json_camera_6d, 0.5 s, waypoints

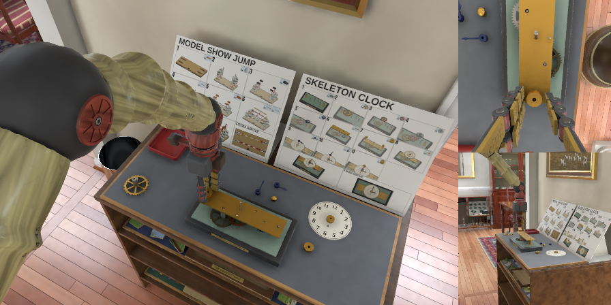R -58 99 934, -1 63 78, -39 71 -58, 33. Base. Camera 895, 1 -64 -77
{"arm": {"position": [-0.058, 0.099, 0.934], "rotation": [0.921, 0.308, -0.238, -0.389, 0.712, -0.584], "gripper": 0.033}, "base": [0.000, 0.000, 0.000]}

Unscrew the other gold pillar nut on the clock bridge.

{"arm": {"position": [-0.058, 0.099, 0.934], "rotation": [-0.004, 0.776, -0.631, -1.000, -0.008, -0.003], "gripper": 0.019}, "base": [0.000, 0.000, 0.000]}
